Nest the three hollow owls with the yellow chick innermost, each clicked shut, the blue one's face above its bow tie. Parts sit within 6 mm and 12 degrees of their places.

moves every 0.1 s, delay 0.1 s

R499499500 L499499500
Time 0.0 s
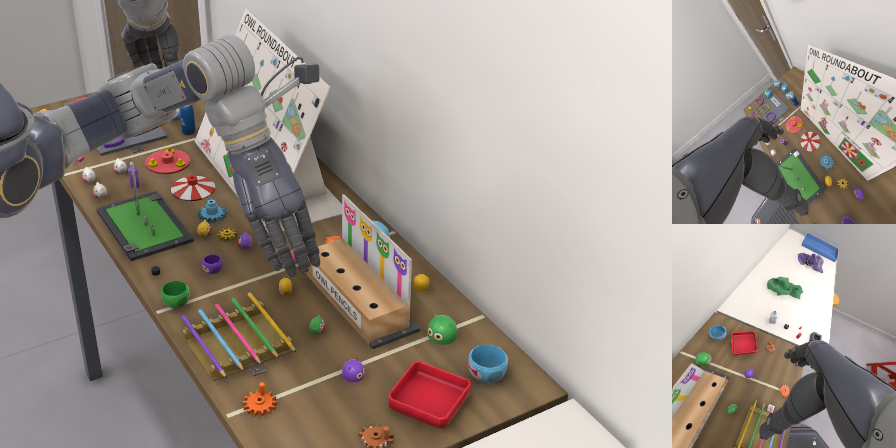C535 R484706547513594531539523411096t515488623i521606624m504606625r487607622l472604602e425691607 L433701644517598492530487406096t515512623i521394624m504394625r487393622l472396602e370655665

Rm500498500
Ri498500500m500481499r500489501l500498501
Ri496500500m500456485r500458494l502476507
Ri495500500m502445462r502437467l506446496
Rm502459456r503450447l507439468
Ri498500500m502483469r502477457l505462455
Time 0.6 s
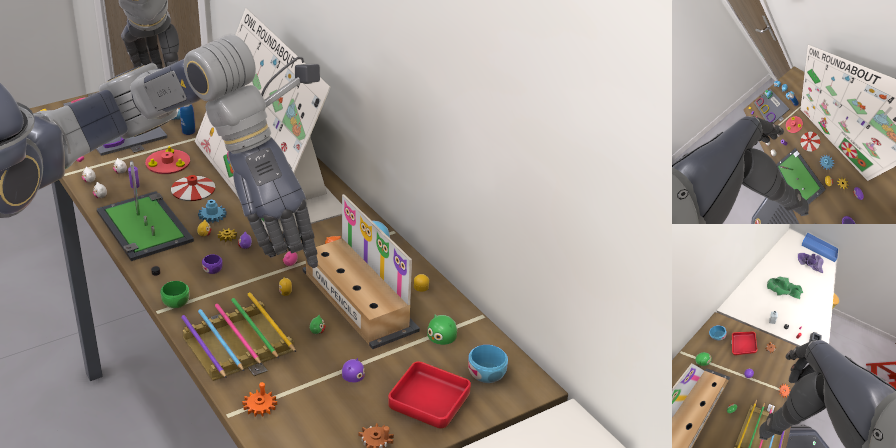C535 R484706547513594531539523411072t515488623i516604624m506545585r490540580l478541586e426691607 L433701644517598492530487406096t515512623i521394624m504394625r487393622l472396602e370655665

Rl501489465
Rm500499494l500500486
Rm500500496r500500498l500501494
R498505502499498500500m500500497r500500498
R498515505498494501500r500500498
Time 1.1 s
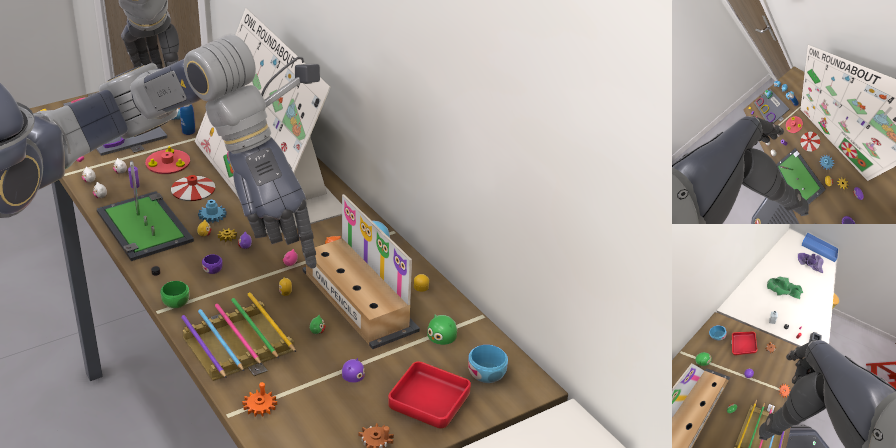C535 R484707547512595530540523411072t515488623i515605624m506544575r490539569l478539561e425692607 L433701644517598492530487406096t515512623i521394624m504394625r487393622l472396602e370655665

R498522510497487503500r500500498 L498500500
R498524516495481505500
R498523521493477505500r500500498
R498521523492475505500t500501500i500499500r500501498
R498519523492474504500t500509502i500491502r500501499e480515503
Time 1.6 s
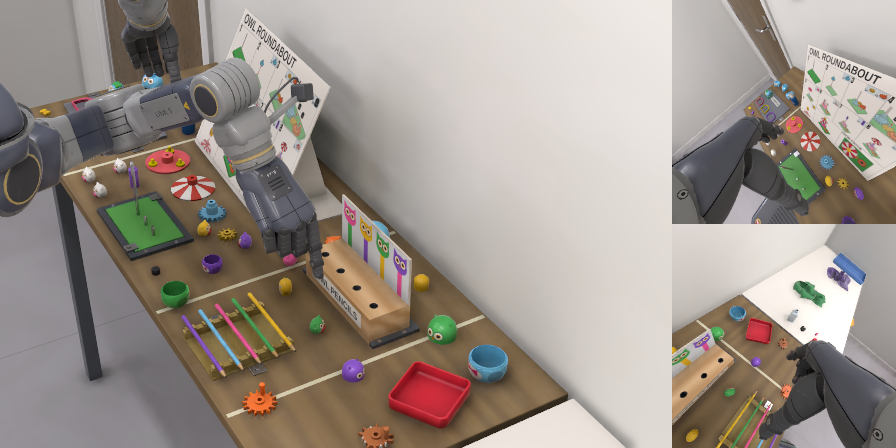C535 R483720556495598521568519429071t515488623i515605624m506544575r490540567l478539560e417702609 L433701644517598492530487406096t515512623i521394624m504394625r487393622l472396602e370655665

R497519523492474503500t500512501i500488501e479514502
R497518523491475502500t500515501i500485501
R496517523490475502500t500511500i500488500
R496516523490475501500t500511500i500488500
R496516523491475500500t500512500i500488500
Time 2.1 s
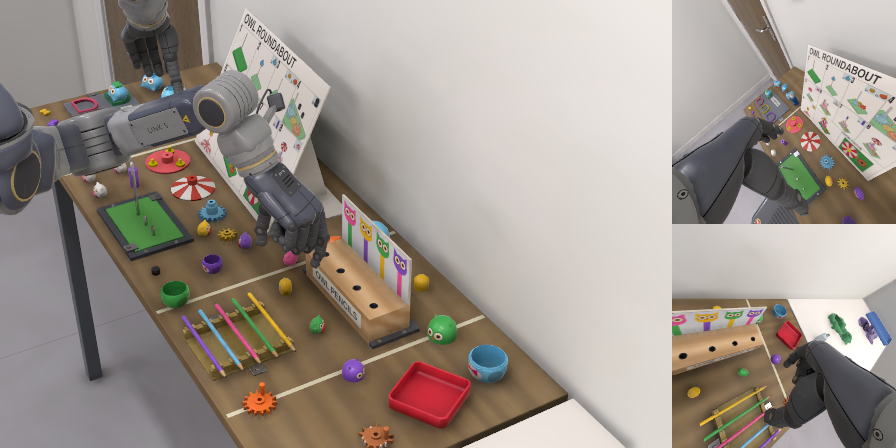C535 R481731569485599495595513470040t515508625i516583625m506544575r490540566l478539560e404712608 L433701644517598492530487406096t515512623i521394624m504394625r487393622l472396602e370655665

R496516523491475499500t500512500i500488500
R495516523491474498500t500510500i500488500e475519492
R495516523491474497500t500509500i500495500
R495516523492475496500t500509500i500495500
R495517523492475496500t500503499i500494499m500500499l501500499
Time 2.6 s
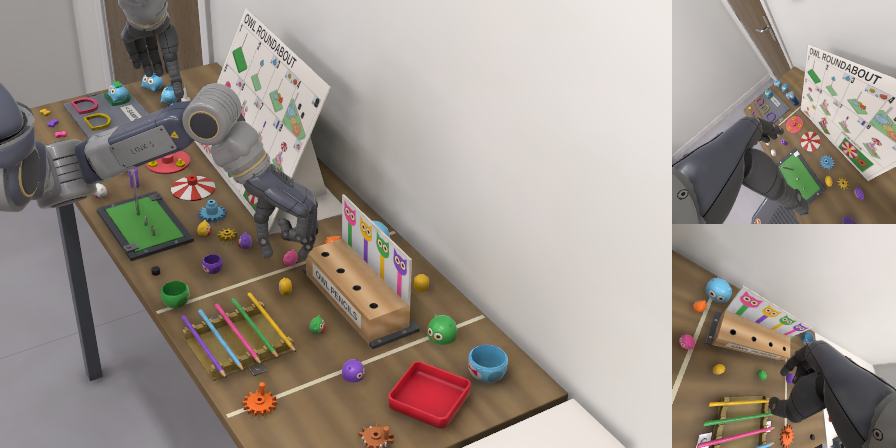C535 R480739580496597475599507512020t515522625i516571626m506544575r490540566l478539560e391724603 L433701644517598492530487406096t515512623i521394624m504394625r487393622l472396602e370655665

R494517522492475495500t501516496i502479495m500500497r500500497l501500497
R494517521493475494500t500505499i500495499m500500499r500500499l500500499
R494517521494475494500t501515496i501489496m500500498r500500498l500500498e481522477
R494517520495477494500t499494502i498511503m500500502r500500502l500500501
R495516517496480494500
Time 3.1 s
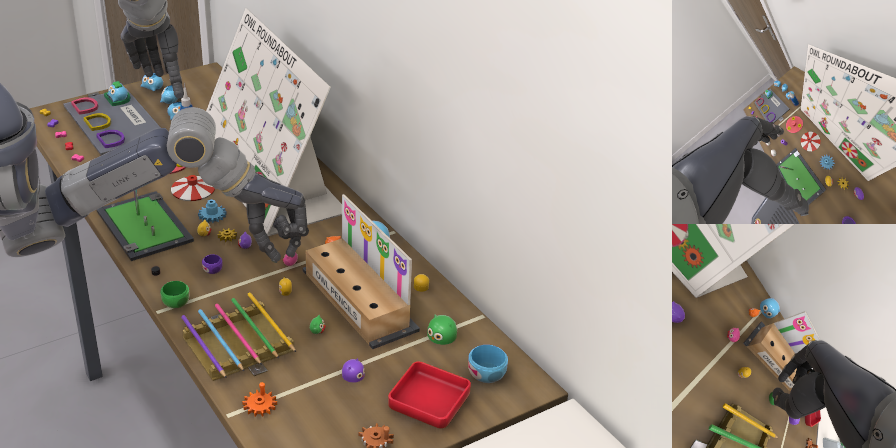C535 R478749592520592466583502555000t516535622i516558623m506544572r490540565l479539558e380736590 L433701644517598492530487406096t515512623i521394624m504394625r487393622l472396602e370655665

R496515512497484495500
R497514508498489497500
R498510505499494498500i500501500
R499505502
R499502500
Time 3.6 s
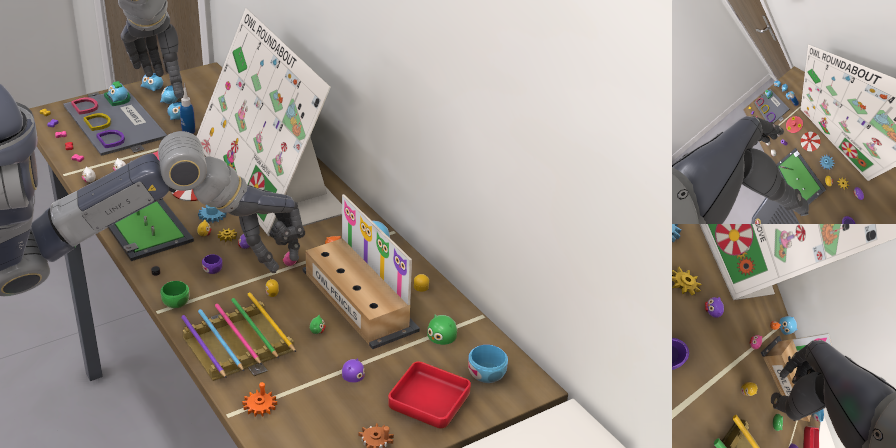C535 R477755596532589467572500569014t515526624i515568626m506544574r490540566l479539559e377743580 L433701644517598492530487406096t515512623i521394624m504394625r487393622l472396602e370655665

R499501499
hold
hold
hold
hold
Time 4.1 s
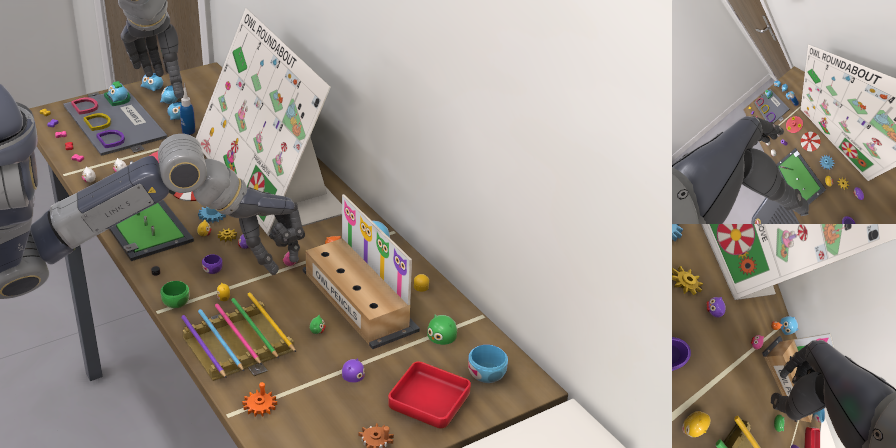C535 R477755596532589467572500569014t515526624i515568626m506544574r490540566l479539559e377743580 L433701644517598492530487406096t515512623i521394624m504394625r487393622l472396602e370655665

hold
R499499499
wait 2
R497499499500499500500
R488498498500497500500
R478497497500496500500e488506485
R467496495501494501500e483508474
R461496494501492501500e482510464
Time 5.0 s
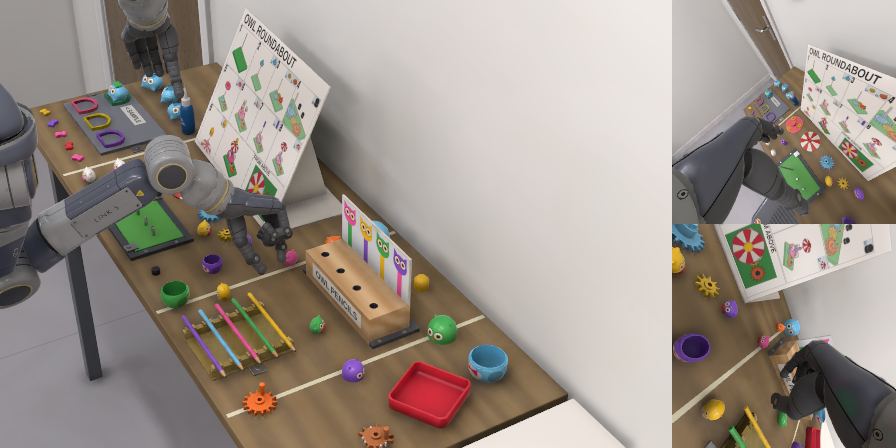C535 R468755595533589470568500574014t515526624i515568626m506544574r490540566l479539559e372746572 L433701644517598492530487406096t515512623i521394624m504394625r487393622l472396602e370655665

R462497494500492501500e483509462
R466499495500494501500e484506467
R475501496500495501500e484501478
R482504497500497501500e480494493
R490504498e482492504
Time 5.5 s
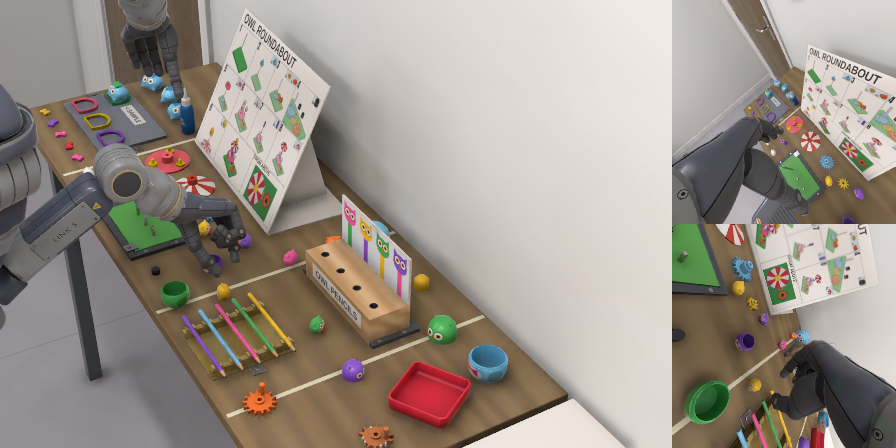C535 R453754593536590474559500581014t515526624i515568626m506544574r490540566l479539559e362747558 L433701644517598492530487406096t515512623i521394624m504394625r487393622l472396602e370655665

R496503499e489494508
R499502499500500500500e493495509
Re495495508
hold
hold
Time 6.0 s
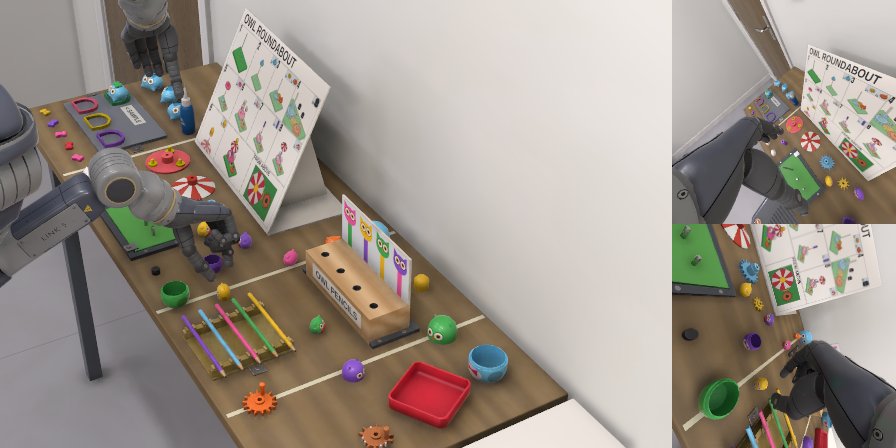C535 R452755593535590474559500581014t515526624i515568626m506544574r490540566l479539559e357745561 L433701644517598492530487406096t515512623i521394624m504394625r487393622l472396602e370655665

hold
R500510500e491494504
R500519500t500505500i500495500e483488508
R499520500t500506500i500494500e482486511
R499517500i500494500e486487512
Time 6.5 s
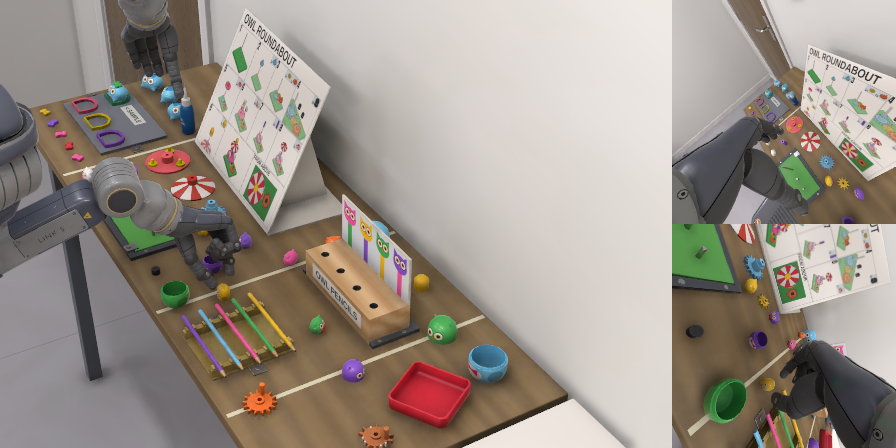C535 R453762593535590474559500581009t515530625i515564626m506544574r490540566l479539559e352740564 L433701644517598492530487406096t515512623i521394624m504394625r487393622l472396602e370655665

R499510500t500505500i500493500e491490511
Rt500505500i500494500e495493509
Rt500501499i500497499e497494509
Rt501505498i501494497m500500499r500500499e498494509
Rt501507497i501493497m500500497r500500497l501500497e498494508
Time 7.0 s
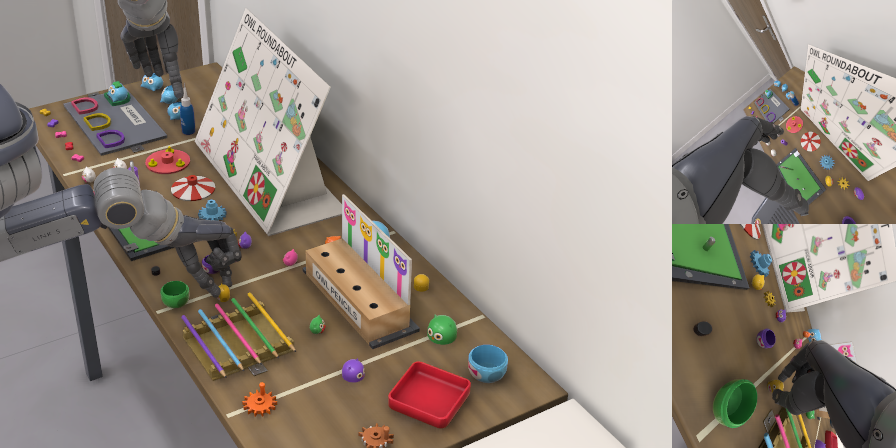C535 R452764593536590474559500581004t514532624i516559626m506544574r490540566l479539559e348736569 L433701644517598492530487406096t515512623i521394624m504394625r487393622l472396602e370655665

Rt502509498i501493498e498495508
Rm500500497r500500497
Rm500500497r500500497l500500498
Rt501507498m500500497l500500498
Rm500500497r500500497l500501498
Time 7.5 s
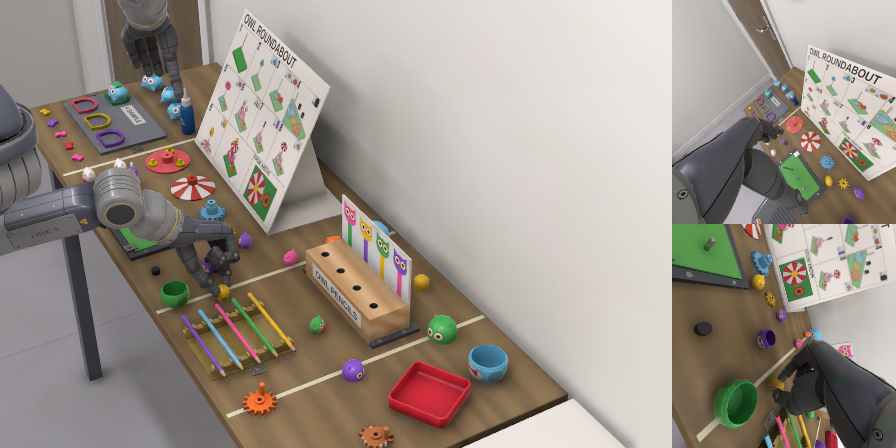C535 R452764593536590474559500581003t515533624i516559626m506544570r490540561l479539555e347735571 L433701644517598492530487406096t515512623i521394624m504394625r487393622l472396602e370655665

R500498499
R499489499m500500497r500501498l500501499
R499480500500499500500
R497476504500495500500
R496477508500490500500
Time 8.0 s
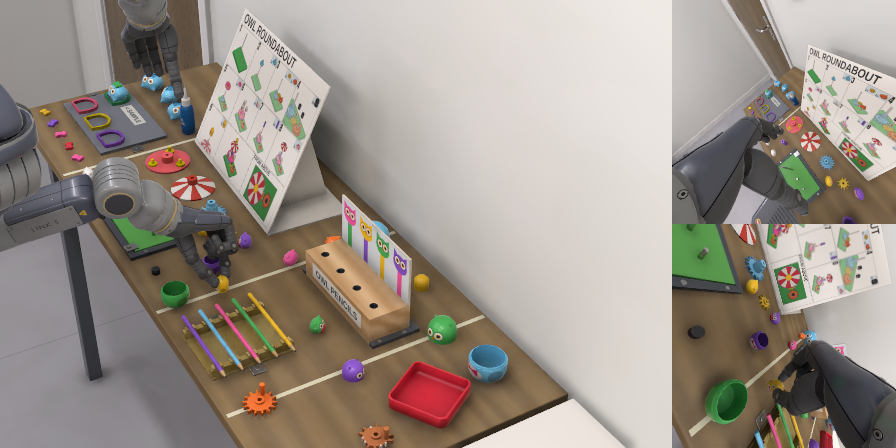C535 R452757594536590475556500583003t515533624i516559626m506544566r490541559l478541554e350735573 L433701644517598492530487406096t515512623i521394624m504394625r487393622l472396602e370655665

R493484514500483500500r500501499l500500499
R491491519500477500500
R491496522500474500500
R491500522500474500500e519512496
R491504520500477500500
